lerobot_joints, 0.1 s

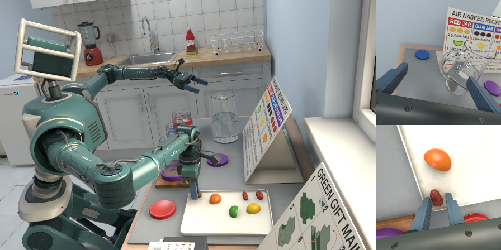R joints 89 65 -92 112 89 -88 69, 418 -297 35, 0 0 -100, -38 -93 0, 27. L joints 109 65 -108 96 -62 20 -22, 619 253 217, 74 -56 -36, -60 -80 0, 110. Torso joints 262. Base. Camera 265 -1125 637, 17 90 -39, 96 -24 -12
{"right_j1.pos": 89.4, "right_j2.pos": 65.1, "right_j3.pos": -92.0, "right_j4.pos": 111.9, "right_j5.pos": 88.8, "right_j6.pos": -87.8, "right_j7.pos": 69.0, "right_grip.pos": 25, "left_j1.pos": 108.7, "left_j2.pos": 64.7, "left_j3.pos": -108.3, "left_j4.pos": 95.7, "left_j5.pos": -61.9, "left_j6.pos": 20.3, "left_j7.pos": -21.7, "left_grip.pos": 100, "t1.pos": 262.3, "forward.pos": 0.0, "left.pos": 0.0, "turn_left.pos": 0.0}

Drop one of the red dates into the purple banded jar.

{"right_j1.pos": 89.2, "right_j2.pos": 65.3, "right_j3.pos": -92.0, "right_j4.pos": 111.9, "right_j5.pos": 88.6, "right_j6.pos": -87.5, "right_j7.pos": 68.8, "right_grip.pos": 23, "left_j1.pos": 108.7, "left_j2.pos": 64.7, "left_j3.pos": -108.3, "left_j4.pos": 95.7, "left_j5.pos": -61.9, "left_j6.pos": 20.3, "left_j7.pos": -21.7, "left_grip.pos": 100, "t1.pos": 262.3, "forward.pos": -0.2, "left.pos": 0.0, "turn_left.pos": 0.0}
